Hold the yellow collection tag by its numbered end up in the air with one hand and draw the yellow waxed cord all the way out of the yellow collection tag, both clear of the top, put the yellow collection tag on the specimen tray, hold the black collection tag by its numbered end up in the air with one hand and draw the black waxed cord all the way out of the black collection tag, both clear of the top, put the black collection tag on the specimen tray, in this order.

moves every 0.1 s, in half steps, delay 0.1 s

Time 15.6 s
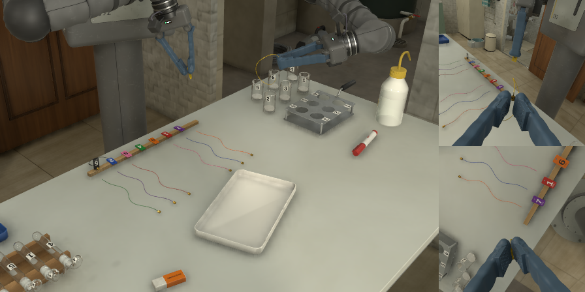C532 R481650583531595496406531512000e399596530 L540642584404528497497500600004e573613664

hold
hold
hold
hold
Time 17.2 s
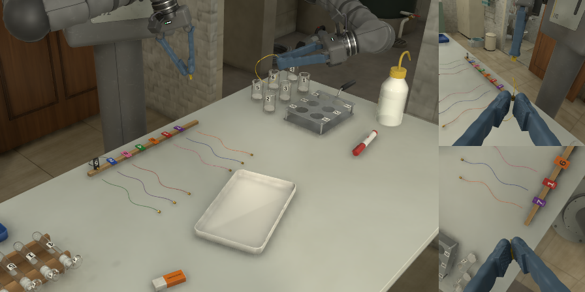C532 R481650582531595496406532513000e399596530 L539642584404529497497500600004e573613664

R528522400496516488500e454530486 L461538501502500477500
R534528378494518485500e450536487 L454548503501500473500
R537530367493520485500e451538489 L449554501500500470500
R539530363491522484500e456538491 L448556503500498468500
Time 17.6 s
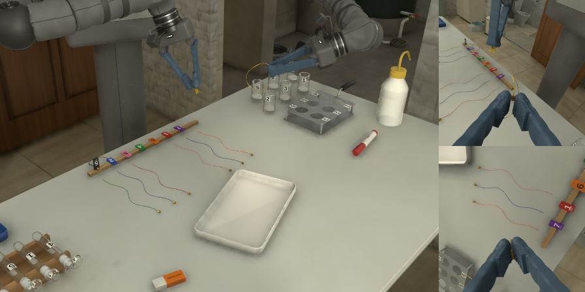C532 R486654565537593491410538520000e392600528 L533649585409541497497500600004e573612667

R538532361491522484500 L448556503500498468500
R538530361491522482500 L448554503500498468500
R538530361491522482500 L447554501502500469500
R539530361491522482500 L447554501502500469500e500494500
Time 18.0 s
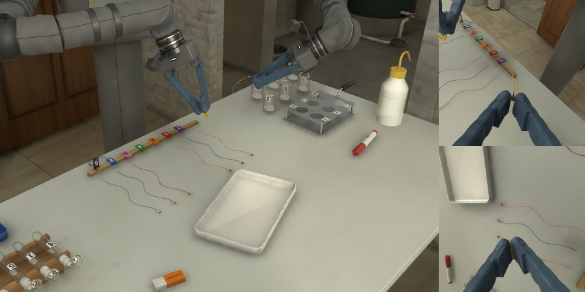C532 R492659542543588482416547529001e386606527 L524659585418557497496500600004e573611670

R539530361491522482500 L449556501500500468500
R539530361491522482500 L449554501500500468500
R539530361491522482500 L451554502500500468500
R539530361493522483500 L453554503502500471500
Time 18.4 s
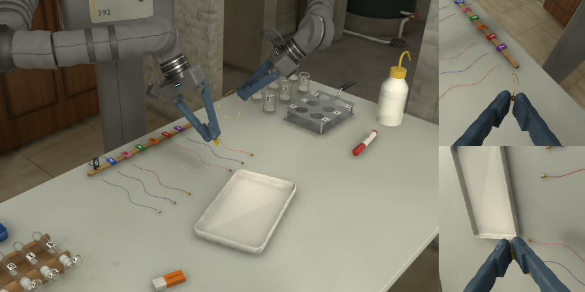C532 R499664518548583473425555537001e384612527 L515668586430571498497499600004e573611669

R539530361491522482500e523546514 L461554501501500473500
R539530363491522482500e530546517 L482554502501500479500
R537532367491520484500e540544520 L503554503499500485500
R537542381492518487500 L522552503
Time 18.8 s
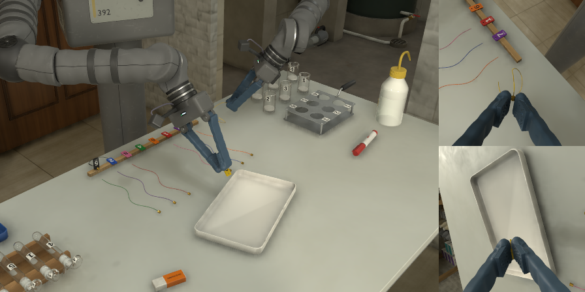C532 R505670495551578464436563544001e388619529 L509677586441581499497499600004e573613666

R535556404493514489500 L531550502
R529566434494510492500 L531542502
R524568462 L525532502
R515554482 L515522501
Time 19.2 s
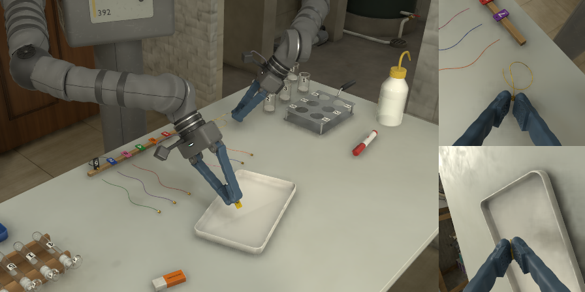C532 R510679479552574457443567547000e396626533 L514686586443582498497500600004e573615666

R510534495499500497510 L508512501500500500514
R504516499500500500506 L504506499
R504506501
R502502501500500500500 L500502500
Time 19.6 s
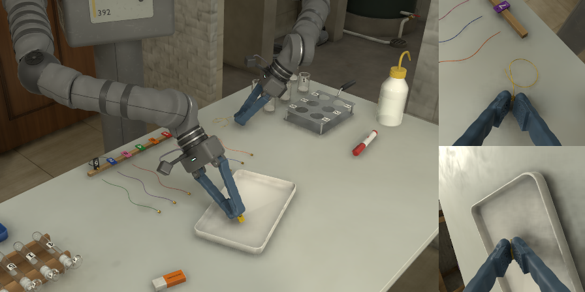C532 R512685478553573457444568546000e399630535 L515688587443582498497500600004e573615667

hold
hold
hold
hold
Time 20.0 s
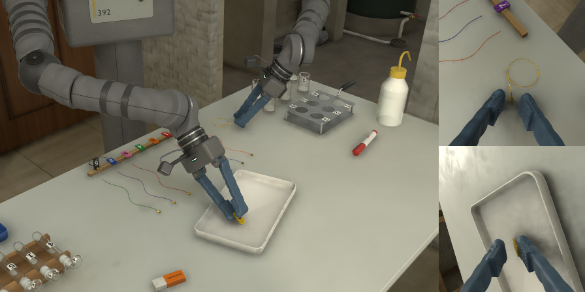C532 R512685478553573457444568546016e399630535 L515688587443582498497500600020e573616667

hold
hold
hold
hold
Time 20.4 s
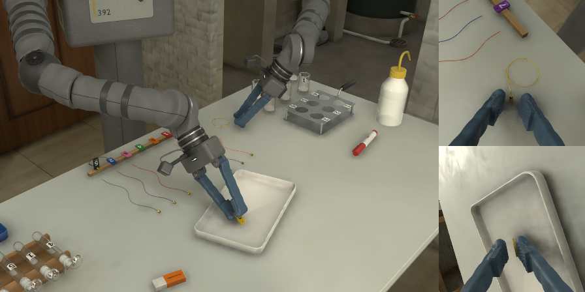C532 R512685478553573457444568546012e399630535 L515688587443582498497500600020e573616667

hold
hold
hold
hold
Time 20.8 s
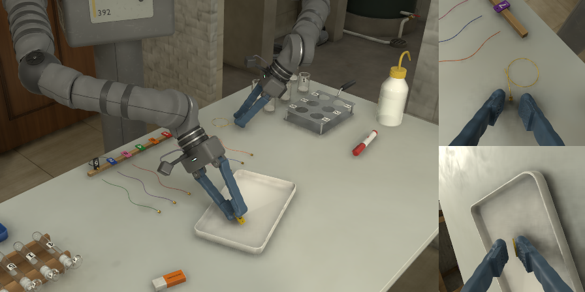C532 R512685478553573457444568546012e399630535 L515688587443582498497500600020e573616667

hold
R497490503 L504486499500500500510
R490478509 L508470501500500500515
R480452516 L513444500
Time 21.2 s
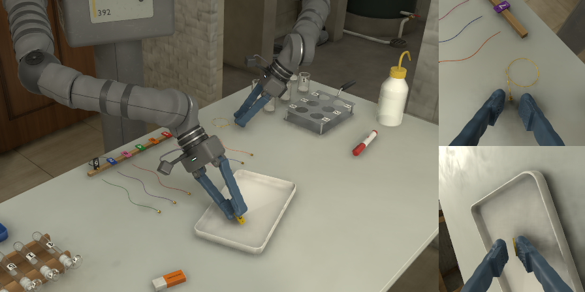C532 R512685478553573457444568546012e399630535 L515688587443582498497500600020e573615667

R469430523 L516428501
R454418531503500503500 L516430501
R436422539507500509503 L513442500
R411444550514502515500 L506466500
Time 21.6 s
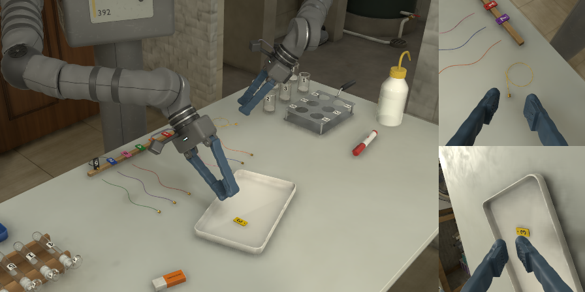C532 R507675482553573457444568546012e392625532 L518677587443582498496500600035e573612669

R391466558520502522500
R376486565523502525500
R369494567526502528500e420458485
R366498568526502530500e421462490 L500500500
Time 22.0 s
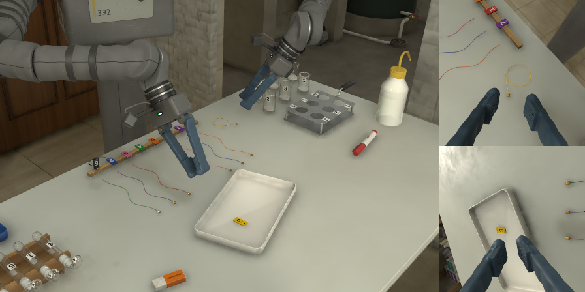C532 R488667492543583464437556554015e379616527 L519673587443582498497500600035e574610669

R366498568526502530503
R366498570526502530500
R364498569526502530500
R364496569528502531500
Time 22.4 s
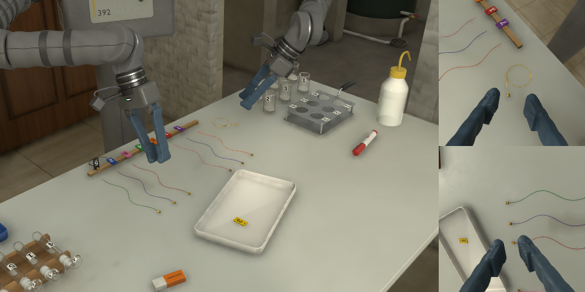C532 R468667502531591474431540560018e365610526 L519673587442582498497500600035e574610669

R365496568528502531500
R366496568528504531500
R369498567526504530503
R382510561522502527503
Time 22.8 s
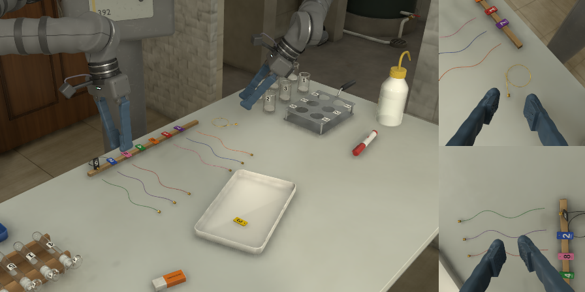C532 R443666515513598489427517566018e353604527 L519673587442582498497500600035e574610669

R402526551520502522503
R433538534516502516503
R464540519509500510503
R484530509504500506500
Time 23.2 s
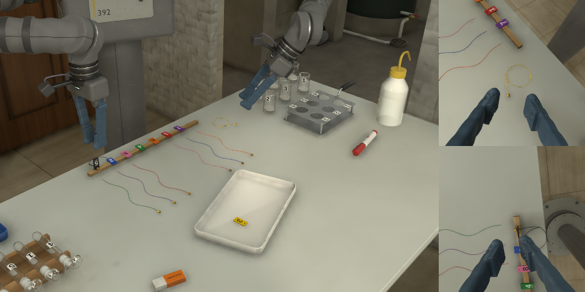C532 R428670523502600499427502568021e344602529 L519673587442582498497500600035e574610669

hold
hold
hold
hold
hold
